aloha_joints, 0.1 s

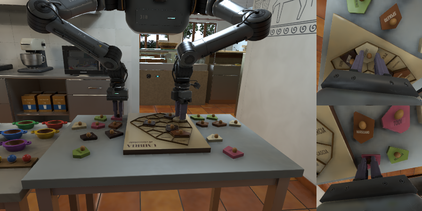R joints 66 42 -124 125 -54 -42 -13, 204 -195 31, 0 0 -100, -5 -100 0, 14. L joints 68 24 -114 113 -66 -31 103, 278 93 48, 0 0 -100, 96 28 0, 33. Torso joints 667. Base. Camera 1106 -99 349, -95 10 -29, 10 99 3
[1.193, 0.411, -1.995, 1.964, -1.156, -0.538, 1.796, 0.35, 1.149, 0.732, -2.172, 2.174, -0.936, -0.737, -0.226, 0.15, 0.667, 0.000, 0.000, 0.000]

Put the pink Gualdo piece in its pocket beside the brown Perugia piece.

[1.217, 0.429, -1.980, 2.005, -1.186, -0.525, 1.818, 0.35, 1.199, 0.720, -2.129, 2.230, -1.044, -0.699, -0.084, 0.11, 0.667, 0.000, 0.000, 0.000]
